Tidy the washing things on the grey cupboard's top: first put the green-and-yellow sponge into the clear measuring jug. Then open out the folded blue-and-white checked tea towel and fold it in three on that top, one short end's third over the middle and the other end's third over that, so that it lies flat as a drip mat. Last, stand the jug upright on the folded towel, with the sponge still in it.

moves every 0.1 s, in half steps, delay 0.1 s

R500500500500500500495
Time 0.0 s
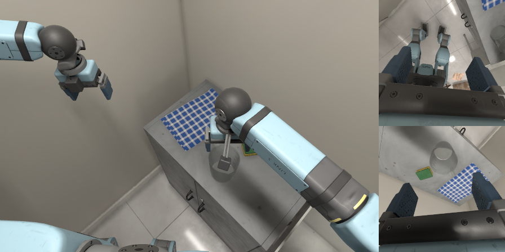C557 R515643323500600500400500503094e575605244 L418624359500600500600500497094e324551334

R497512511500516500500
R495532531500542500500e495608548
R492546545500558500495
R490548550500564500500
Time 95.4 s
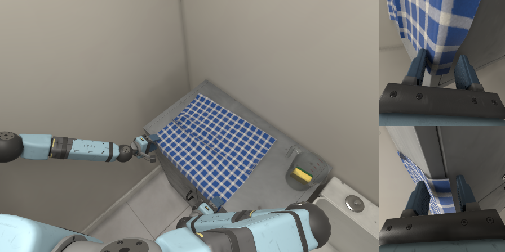C557 R510738307562553558461585464047e556648272 L440739382562553558462585464049e335654334

L500500500
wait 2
L493500493
L486502489
L489504492
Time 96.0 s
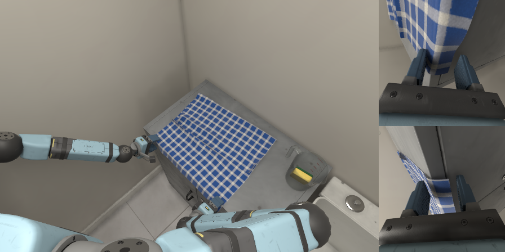C557 R510738307562553558461585464047e556648273 L439739381562553558462585464049e335654334

L496506496
L500506500
L501506501499500501500
L503506503
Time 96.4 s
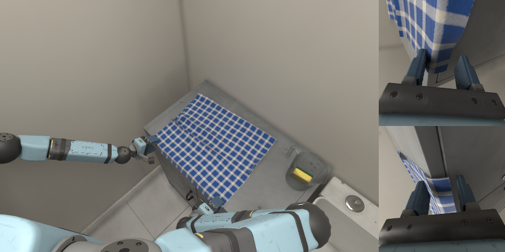C557 R510738307562553558461585464047e556648273 L439740381562552559462585464050e333654334

L506506506
L507506507
L507506507
L507506507
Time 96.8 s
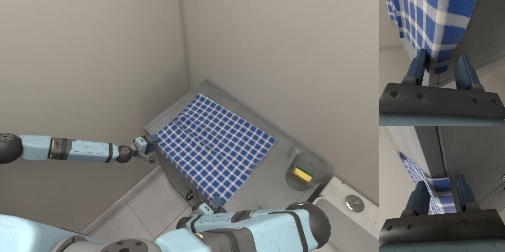C557 R510738307562553558461585464047e556648273 L440740382562552558462585464050e334655334

L507506507
hold
hold
hold
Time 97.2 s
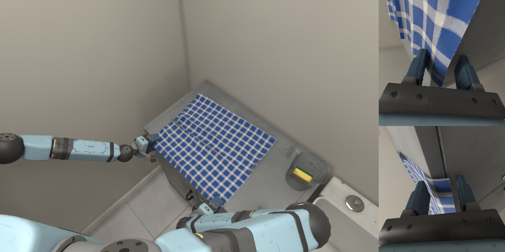C557 R510738307562553558461585464047e556648272 L441740383562552559462585464050e336655333

hold
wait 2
R506500506500500500496 L501496501499500501493
R510498510500500500483 L501488501499500501480
R507494507 L500484500
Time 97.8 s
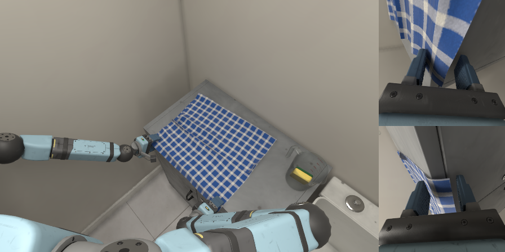C557 R510738307562553558461585464047e557647272 L441739383562553558461585464049e336654334

R500490500500500500468 L496492496497500500484
R494486497 L496488496
R493490496500500500492 L496492496499500501491
R496492496500500500492 L497492497499500501492
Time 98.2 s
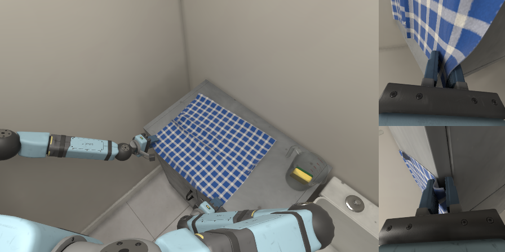C557 R510735307562553558461585464013e558646272 L440735382562553558462585464009e333651336

R497494497500500500494 L497494497
R499496499500500500494 L497498497500500500495
R499498499500500500494
hold
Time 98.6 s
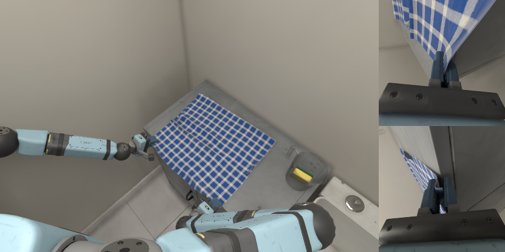C557 R510734307562553558461585464012e558646272 L439734381562553558461585464002e332650337

R500500500
hold
hold
R500500500500500500532
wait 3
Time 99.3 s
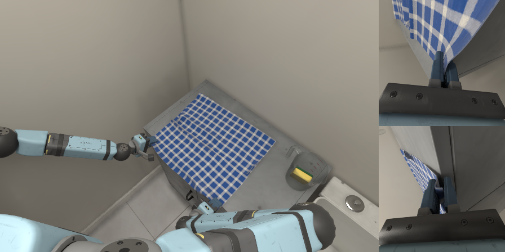C557 R510734307562553558461585464027e558646272 L439734381562553558461585464002e332650337

hold
hold
R500508500
R499520499
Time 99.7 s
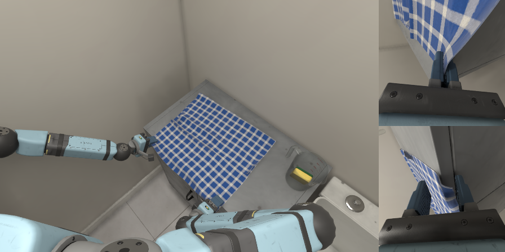C557 R510734307562553558461585464044e558646272 L439734381562553558461585464002e332650337

R496526499
R496522499
R499514499
R500508500
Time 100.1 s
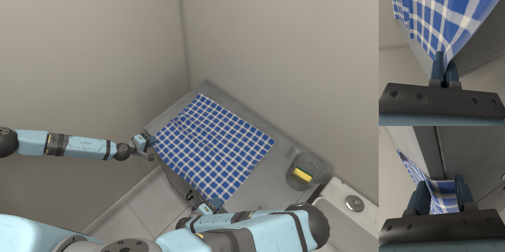C557 R509738306562553558461585464044e556649272 L439734381562553558461585464002e332650337

R501502501
R504502504
R507502507
R507502507
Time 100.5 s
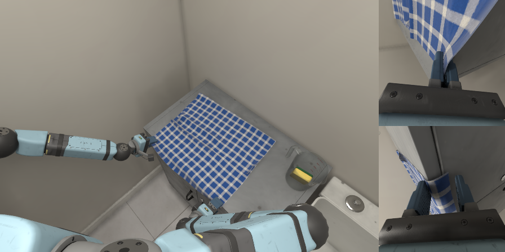C557 R509739307562553558462585464044e556649272 L439734381562553558461585464002e332650337

R506502506
R504502504499500501500
hold
hold
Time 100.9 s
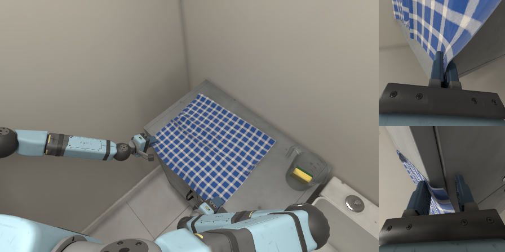C557 R510739308562553558461585464044e556648272 L439734381562553558461585464002e332650337

hold
hold
hold
hold
R501494501503500497494e499498507
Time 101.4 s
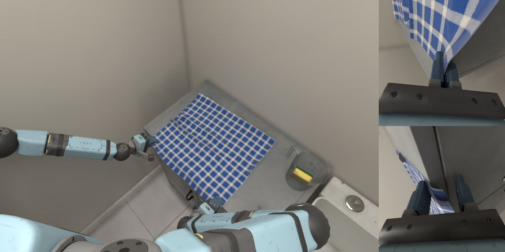C557 R510739308562553558461585464044e556648272 L439734381562553558461585464002e332650337

R503486503507500493484
R501484501510500490500
R497488497508500491490
R496490496506500494500
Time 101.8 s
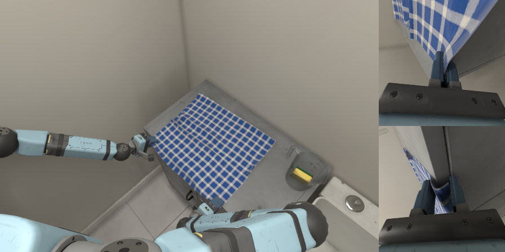C557 R511736308565546561466589469019e556649273 L439734381562553558461585464002e332650337

R496492496501500499492
R496494496500500500500
R497494497500500500495
R497496497500500500495
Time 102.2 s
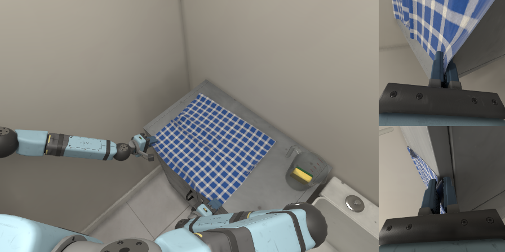C557 R510734307565544562468590470004e555649273 L439734381562553558461585464002e332650337

R497498497
hold
R499502499
hold
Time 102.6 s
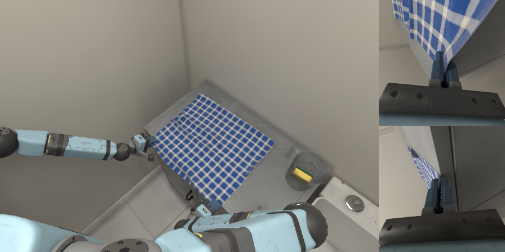C557 R509734306565544562468590470003e555649273 L439734381562553558461585464002e332650337

hold
hold
R499500501500500500537
hold
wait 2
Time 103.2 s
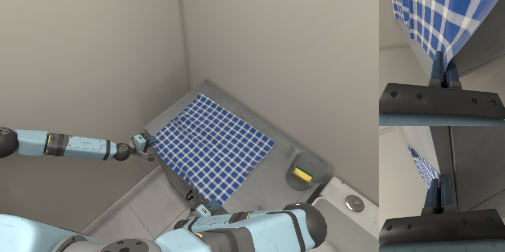C557 R509734306565544562468590470024e555649273 L439734381562553558461585464002e332650337

hold
hold
R499506499497500503520
R497516497493500507500
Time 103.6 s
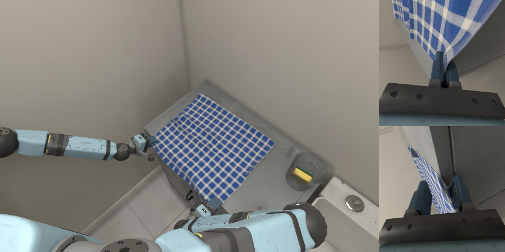C557 R509734306565544561468590470050e555649273 L439734381562553558461585464002e332650337

R496524496492500509510
R496530496490500510500
R496526496492500509500
hold
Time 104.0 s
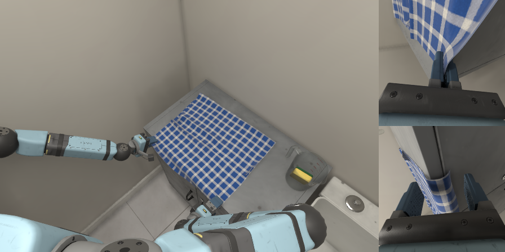C557 R508739305563551559462586465070e555650272 L439734381562553558461585464002e332650337

hold
hold
hold
hold
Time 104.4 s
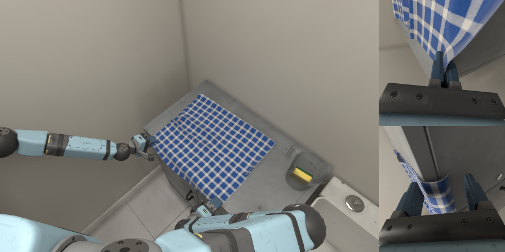C557 R508740305562553558461585464070e555650272 L439734381562553558461585464002e332650337

hold
hold
hold
hold
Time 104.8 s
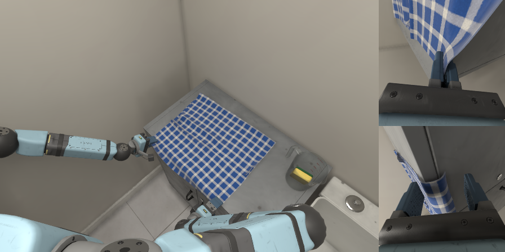C557 R508740305562553558461585464070e555650272 L439734381562553558461585464002e332650337

hold
hold
hold
hold
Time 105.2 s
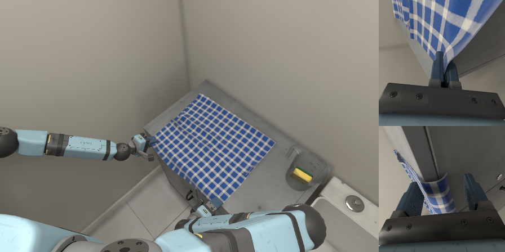C557 R508740305562553558461585464070e555650272 L439734381562553558461585464002e332650337

hold
R499510499500500500504
R499518499
hold
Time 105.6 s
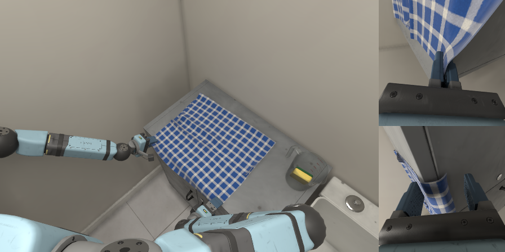C557 R508741305562553558461585464070e554651272 L439734381562553558461585464002e332650337

R501504501
R506504506
R511502511e503492508
R514502514
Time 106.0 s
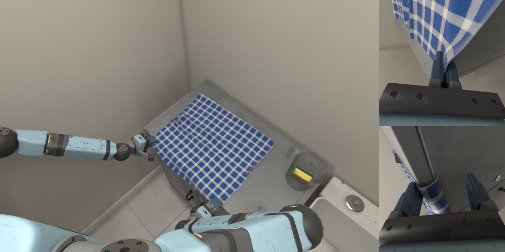C557 R508742305562553558461585464075e554651272 L439734381562553558461585464002e332650337

R516502515
R518502515
R517502514
R510502510
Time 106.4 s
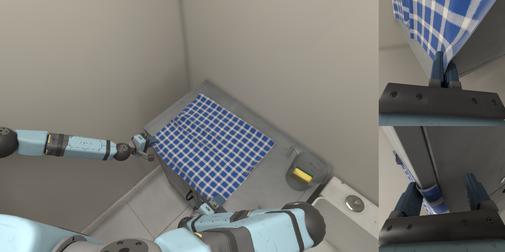C557 R511742308562553558461585464074e555649273 L439734381562553558461585464002e332650337

hold
hold
hold
hold
R499486499501500499488
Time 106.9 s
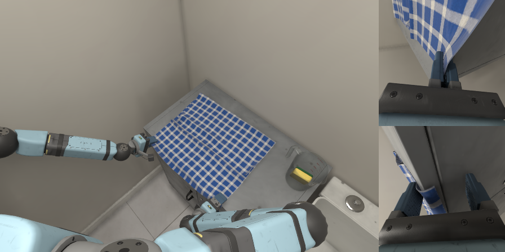C557 R512742309562553558461585464074e555649273 L439734381562553558461585464002e332650337

R496472496503500497474
R491472492506500494500
R489480489507500493483
R493492493507500493500
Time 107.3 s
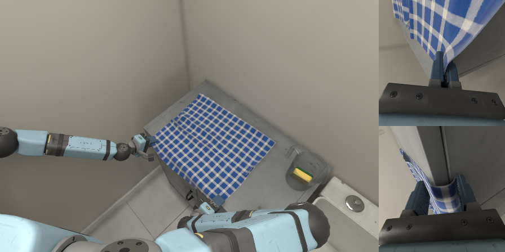C557 R511737308563549560464587467039e556648273 L439734381562553558461585464002e332650337

R499502501507500493500
R500510503
R501514501
R501510501
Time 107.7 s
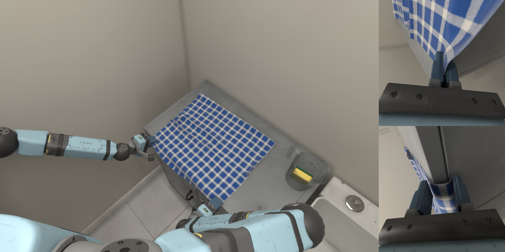C557 R510738307565544561468590470038e554651273 L439734381562553558461585464002e332650337

R500504500
R497502497
R494502494
R496502496500500500497
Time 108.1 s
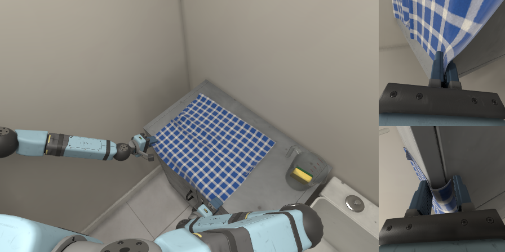C557 R510739307565544562468590470039e554651273 L439734381562553558461585464002e332650337

R497502497500500500509
hold
hold
hold
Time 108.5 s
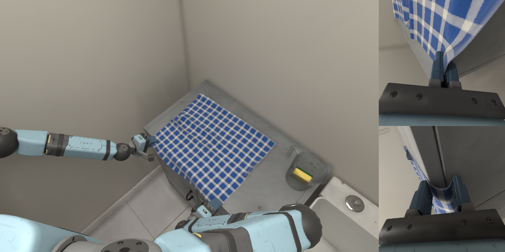C557 R509739307566544562468590470038e553652273 L439734381562553558461585464002e332650337

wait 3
R499496499500500500500
R497490497501500499500
R493488493504500496500
R490490490506500494500e492508509
R489492489507500493500
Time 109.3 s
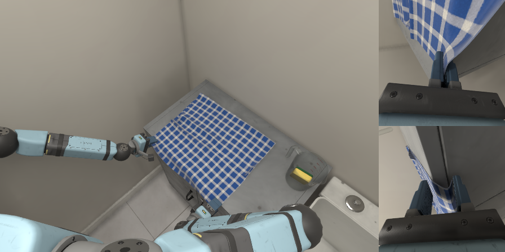C557 R508737305566541563470591472038e553653273 L439734381562553558461585464002e332650337

R487490490507500493500
R490488490507500493500
R491484492506500494500
R493482493504500496500
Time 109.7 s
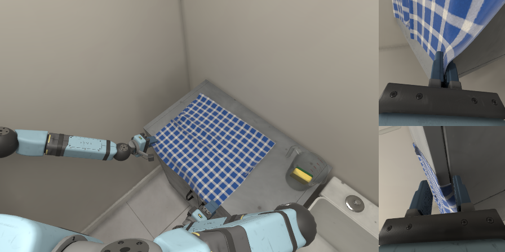C557 R506735303568535564474594477038e551654274 L439734381562553558461585464002e332650337

R494480497504500496500
R497480500
R501480501
R503482503
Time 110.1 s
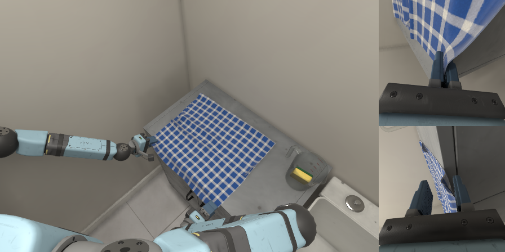C557 R505730302569531565477595479038e552654273 L439734381562553558461585464002e332650337

R503484503
R501490501
hold
hold
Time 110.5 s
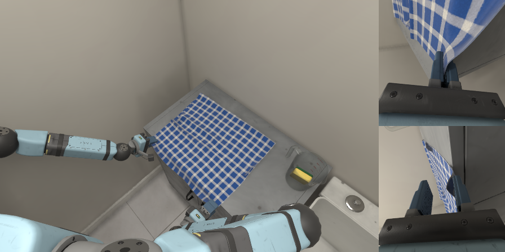C557 R505727303569531565477595479038e553652273 L439734381562553558461585464002e332650337

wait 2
R501502501500500500486
R501502501500500500474
R500504500
R500506500500500500486
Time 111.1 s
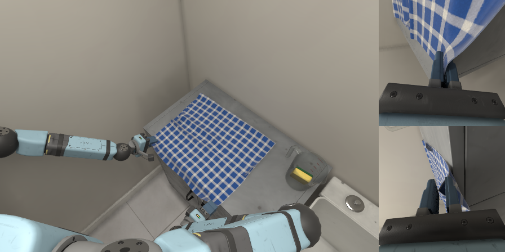C557 R505727303569531565477595479012e553652273 L439734381562553558461585464002e332650337

R500508500
R500508500
hold
hold
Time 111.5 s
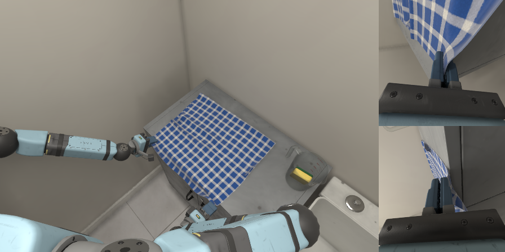C557 R505729303569531565477595479002e553653273 L439734381562553558461585464002e332650337

hold
hold
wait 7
R499496493489500509500 L497494494492496511500e520452525
R496492487480500517500 L491486489485492524500
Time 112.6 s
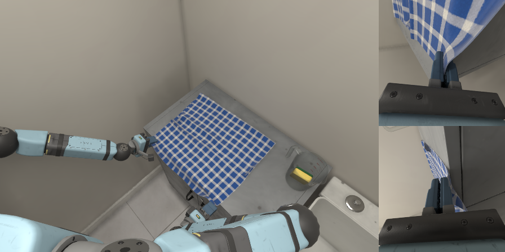C557 R505729302569532565476595478002e553653273 L439734381561554558461584463002e332650337

R496490484479500521500 L490484487483490531500e541416538
R497488483478500523500 L490484485482490533500e534434525
R496486482478500523500 L487482485482490533500e530444518
R493486482479500521500 L486480483482490530500e523454514
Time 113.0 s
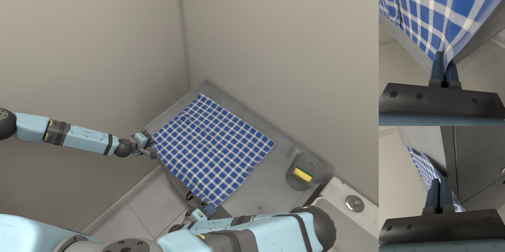C557 R504726299562553558461585463002e558647270 L437731378543573554447568450002e340635344

R491484480479500521500 L484480479482492530500e516464510
R493482479476498521500 L484480476479494530500e510472507
R491480477476498521500 L481480473478494528500e510472507
R489478475476498521500 L479480470478494528500e514464508
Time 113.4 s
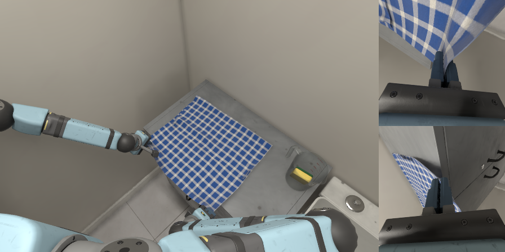C557 R502722294550574546448568448002e564636266 L433726373519589542436544437002e344625347

R487476473473498521500 L477478469478494528500
R487476473473498521500 L479476468476494527500
R487474473473498521500 L477476466476496527500
R486472472475498520500 L476476468476496527500
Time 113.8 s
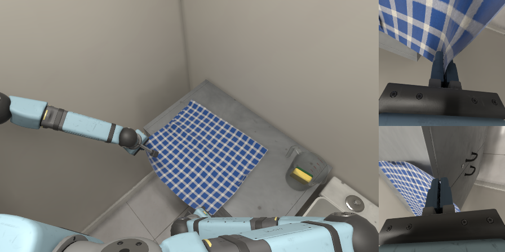C557 R499716288536588530439546435002e569626261 L428721365499596526432519429002e346619348

R487472473475498520500 L476474468479494527500
R491472477476498521500 L480472472479494524500
R504464496478498520500 L496470490483496517500
R520456517480498517500 L513466510489498509500
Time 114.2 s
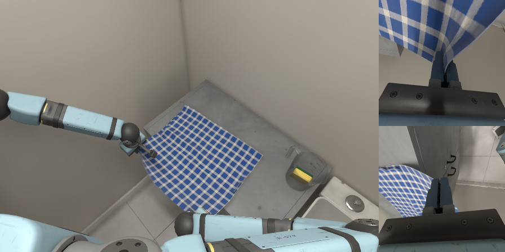C557 R497710283523596515435527429002e572619257 L424715360483598512433498426002e348616348

R533452535483500514500 L526462525494500500500e514482500
R540450545485500513500 L531460537497500494500e511480500
R543452548486500511500 L534462542499500493500e513488499
R546458551489502511500 L537468542499500493500e516494496
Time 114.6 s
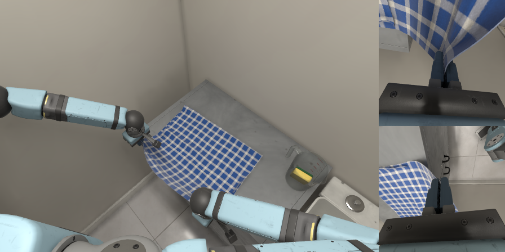C557 R506698292511599502434509426002e575602247 L431706367484598508433495426002e351613348

R550466555 L540476542499500490500e521500496
R554474559500504503500 L541480546500500486500
R554482562504506499500 L543486551500500486500
R556488563507506499500 L546490551500500486500
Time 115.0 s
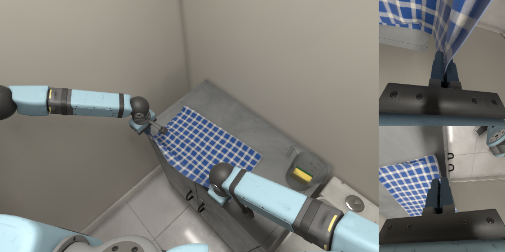C557 R516692304508600500432505427002e575598243 L438701376491599507433500426002e355613347

R557490565507506499500 L546494551501500484500
R556492560506506497500 L543494548501500484500
R534494537504504499500 L527496530
R510498513
